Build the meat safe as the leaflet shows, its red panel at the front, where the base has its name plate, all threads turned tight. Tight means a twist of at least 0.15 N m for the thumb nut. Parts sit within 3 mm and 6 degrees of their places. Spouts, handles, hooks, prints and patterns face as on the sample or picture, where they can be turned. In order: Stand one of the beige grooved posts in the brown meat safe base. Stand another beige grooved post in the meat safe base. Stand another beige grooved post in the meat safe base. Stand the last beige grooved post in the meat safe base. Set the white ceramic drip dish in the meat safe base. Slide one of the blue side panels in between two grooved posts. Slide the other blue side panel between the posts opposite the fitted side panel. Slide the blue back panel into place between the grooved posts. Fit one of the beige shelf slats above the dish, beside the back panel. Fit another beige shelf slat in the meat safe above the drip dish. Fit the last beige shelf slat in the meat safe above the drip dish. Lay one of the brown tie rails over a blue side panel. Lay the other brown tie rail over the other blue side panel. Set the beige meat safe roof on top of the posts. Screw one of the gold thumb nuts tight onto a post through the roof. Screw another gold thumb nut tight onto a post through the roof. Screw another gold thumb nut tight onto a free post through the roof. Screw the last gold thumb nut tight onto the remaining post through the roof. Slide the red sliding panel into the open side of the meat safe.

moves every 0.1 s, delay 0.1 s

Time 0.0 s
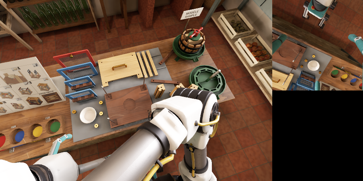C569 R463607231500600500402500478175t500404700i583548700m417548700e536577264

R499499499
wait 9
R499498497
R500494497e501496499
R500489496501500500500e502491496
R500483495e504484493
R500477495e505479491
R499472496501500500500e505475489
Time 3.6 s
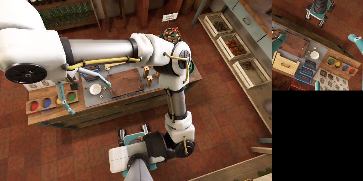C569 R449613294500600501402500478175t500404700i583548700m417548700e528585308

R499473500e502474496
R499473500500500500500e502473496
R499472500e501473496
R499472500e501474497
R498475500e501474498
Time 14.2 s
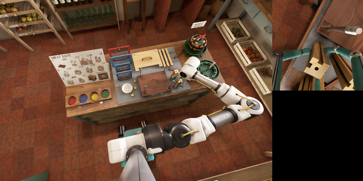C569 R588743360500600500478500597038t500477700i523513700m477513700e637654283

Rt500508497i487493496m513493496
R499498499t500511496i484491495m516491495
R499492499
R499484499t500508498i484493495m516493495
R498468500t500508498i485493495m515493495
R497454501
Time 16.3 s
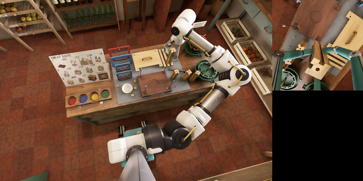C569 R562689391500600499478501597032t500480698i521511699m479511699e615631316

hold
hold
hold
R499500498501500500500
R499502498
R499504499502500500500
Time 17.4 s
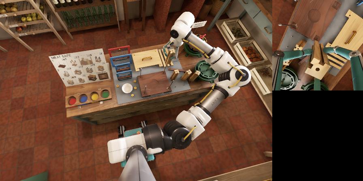C569 R562692391500600501478499597032t500480698i521511699m479511699e615633316

R499506499
hold
hold
R499499498
hold
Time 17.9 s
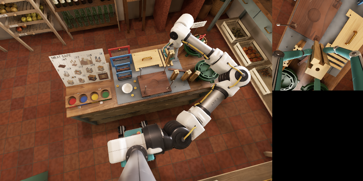C569 R562694391500600502478498597032t500480698i521511699m479511699e616634316

hold
R499499499
R499504499
R499512498
R499526498e503508499
R499539498e504513499
R499550499e504514499
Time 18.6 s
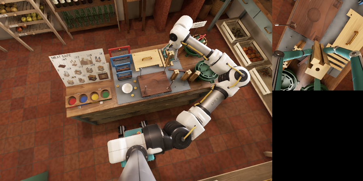C569 R562697391500600502478498597032t500480698i521511699m479511699e616635316

R499557499
R499560499
R500561498
R499555498
R499546497
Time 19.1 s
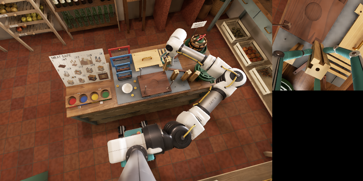C569 R562718392500600501478499597032t500480698i521510699m479511699e617642317

R499534498
R499524498
R499514498
hold
hold
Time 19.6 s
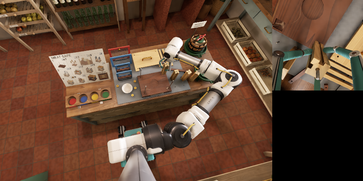C569 R562735391500600502478498597032t500480698i521510699m479511699e617647317

hold
R499499499
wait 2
R500499498
R500500498
R500500499
hold
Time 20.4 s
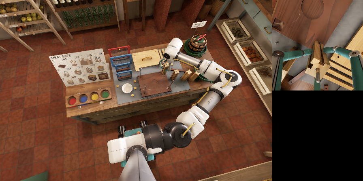C569 R562736391500600502478498597032t500480698i521510699m479511699e617647317

R498499500
R497499499
R498499498
R499499497
hold
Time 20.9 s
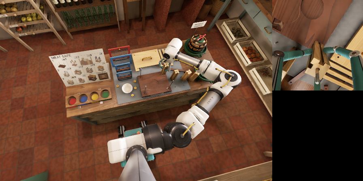C569 R561736391500600502478498597032t500480698i521510699m479510699e616647317

R500499498
R500500499
R499501499
R499501499
hold
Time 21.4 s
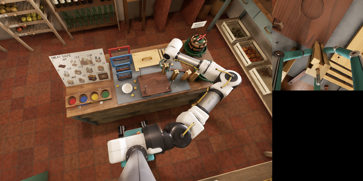C569 R562737391500600502478498597032t500480698i521510699m479510699e617647317

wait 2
Rt500507498
Rt500502499i490496497m510496497
Rt500494501i500502500m500502500
Rt500489502i506505501m494505501
Rt500488502i507506501m493506501
Rt500493501i507505501m494505501
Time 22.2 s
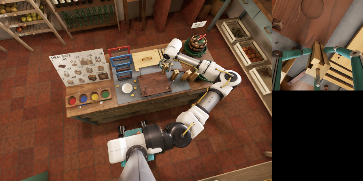C569 R562737391500600502478498597039t500474699i523512699m477512699e617648317

Rt500498500i503502500m498502500
hold
R499498499i499500500
R499493499e500496500
R499486499e501494499
R499473498e501489497
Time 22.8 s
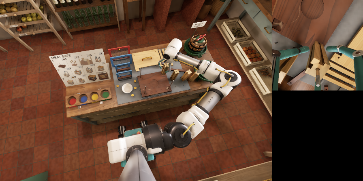C569 R562737391500600502478498597053t500467700i528517700m472517700e617647317

R499460498
R500444498
R503435496
R514437490
R528449484
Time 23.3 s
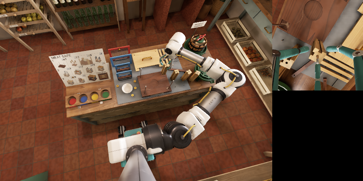C569 R562721391499600502478498597052t500467700i528517700m472517700e618642316

R541477477498500500500
R548505474
R544526475
R537535479499500499500
R525531485
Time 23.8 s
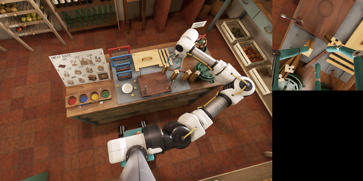C569 R576713384499600501478499597052t500467700i528517700m472517700e626643305

R514524490
R506514495
hold
hold
hold
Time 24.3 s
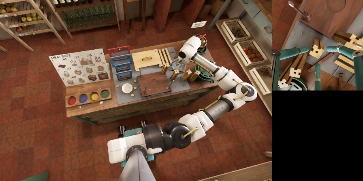C569 R583723380500600500478500597052t500467700i528517700m472517700e629647300

R499499498
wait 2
R500504499e499499500
R500510499e499499501
R500517499
R499523499
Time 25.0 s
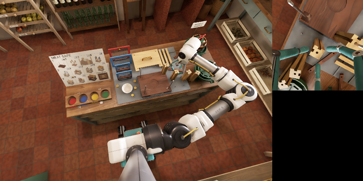C569 R583724380500600500478500597052t500467700i528517700m472517700e629647300

R499527498
R499528498500500500500
R499529499
R499529499
R500525499
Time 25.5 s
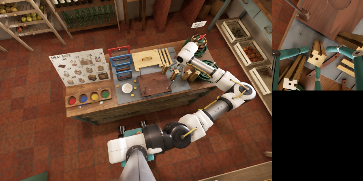C569 R583735380500600500478500597052t500467700i528517700m472517700e629649301

R500520499500500500500
R500512498
R499506498
hold
hold
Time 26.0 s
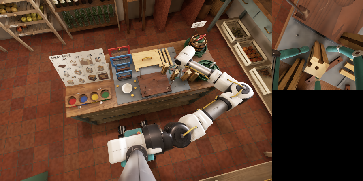C569 R583743380500600500478500597052t500467700i528517700m472517700e628650302

hold
Rt500504500i497498500m503498500
Rt500509500i492495500m507495500
Rt500502499i497498499m502498499
Rt500507498i492495498m508495498
Rt500505500i496498500m504498500
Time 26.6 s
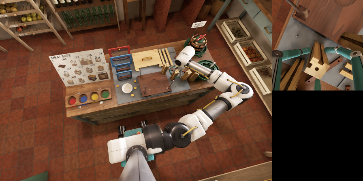C569 R583743380500600500478500597040t500474700i523513700m477513699e628650302

Rt500503501i501500501m499501501
Rt500499500i497499499m502499499
Rt500504498i490495497m509495497
Rt500509497i485492496m515492496
Rt500510497i485492495m516492495
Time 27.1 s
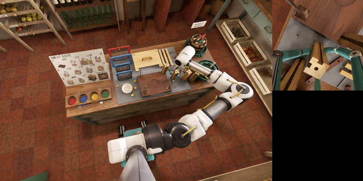C569 R583743380500600500478500597036t500477699i521512699m478512699e628650302

R499497499
R499492499i485493495
R499483499m515493496
R499468499
R498452498
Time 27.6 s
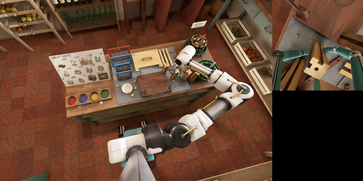C569 R583740380500600500478500597033t500479698i521511699m479510699e628650301

R494437498500497500500e500486497
R489427498500494500500e498482501
R480422498499489500500e494478507
R472422498499484500500
R465424498499480500500
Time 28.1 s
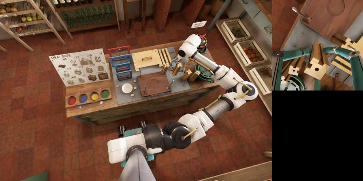C569 R580716380500600500471500596033t500479698i521511699m479510699e628645301

R458428498500475499500
R448438498500469500500
R438450498500463500500e473473529
R430467498500459500500
R425480499500456500500
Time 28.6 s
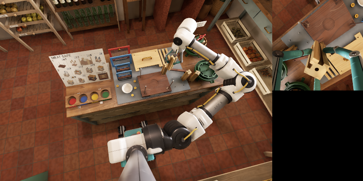C569 R561691380500600500436500577033t500479698i521511699m479510699e621635310

R423490498500455500500
R422495498500454500500e460488535
R422498498500454500500e457488534
R423498497500454501500
R426499497500457501500
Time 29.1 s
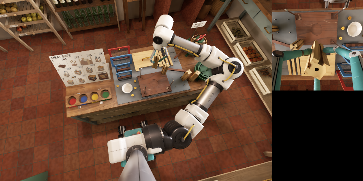C569 R534688379501600500405501531033t500479698i521511699m479510699e605628324

R433500497500461501500
R448502498500470500500
R465504498500479500500
R481503498500488501500
hold
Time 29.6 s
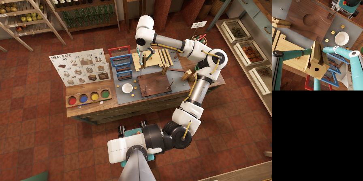C569 R510689379501600500402501481033t500479698i521511699m479510699e590626334

R497500498501498501500
R498499499
hold
hold
hold
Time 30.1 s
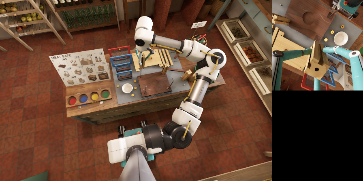C569 R509689379500600500403500478033t500479698i521511699m479510699e589627335

R499501498500499500500
R498503498500499501500
R498505498
R498506498501499501500e503502499
R498506498
R498506498
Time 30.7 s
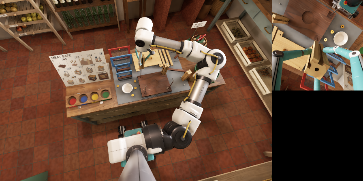C569 R508691379499600500403499477033t500479698i521511699m479510699e589628335

R499506498
R499507499
R499506499
hold
hold
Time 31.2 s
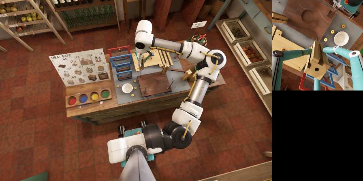C569 R508694379499600501403499476033t500479698i521511699m479510699e590629335

hold
hold
R499505499
R499512499
R500526498
R500539498
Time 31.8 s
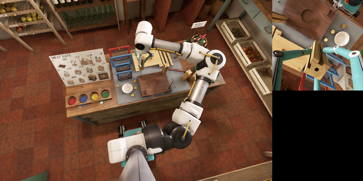C569 R508696379499600501403499476033t500479698i521511699m479510699e590630335

R500552498e504522503
R500562498
R499565499
R498563498
R497556497
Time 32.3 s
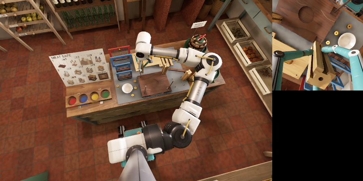C569 R508715379499600501403499476028t500482697i521506698m479506698e591638336

R497548497e499522503
R497536498
R497526498
R497515498
hold
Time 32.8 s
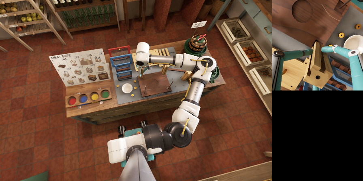C569 R508732379499600501403499476028t500482697i521506698m479506698e590646337

hold
hold
hold
R498509498
R499516497
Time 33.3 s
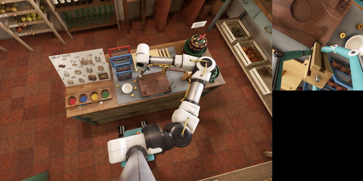C569 R508735379499600501403499476028t500482697i521506698m479506698e590647338

R499516498
R500510499
R499503500
R498500500
R497500499
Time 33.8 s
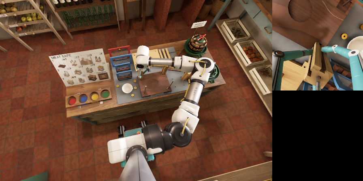C569 R508740379498600501403499476028t500482697i521506698m479506698e590649338

hold
R498500498
R499501497
R499502498
R499503499
hold
R498503499
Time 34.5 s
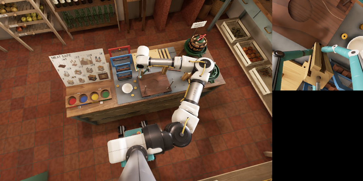C569 R508740379498600501403499476028t500482697i521506698m479506698e590649338

hold
hold
R499499499
R499497499
R499496499
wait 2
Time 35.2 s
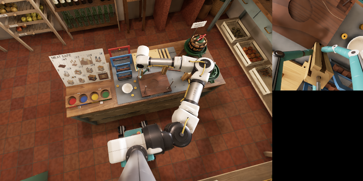C569 R509740379499600501403499476028t500482697i521506698m479506698e590649338

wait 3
R499499498
R499499497
R500499498
R500499499
R499499500
hold
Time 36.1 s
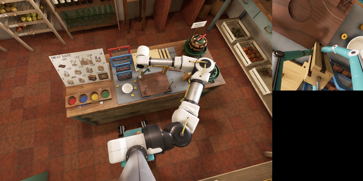C569 R509740378498600501403499476028t500482697i521507698m479506698e590649338

R498499499
R498499498
hold
R499500497
R499501498
R499502499
R499502499
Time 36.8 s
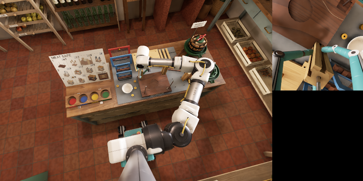C569 R509740378499600501403499476028t500482697i520507698m479506698e590650338

hold
hold
R499499499
R499498499
R499497499
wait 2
R499498498
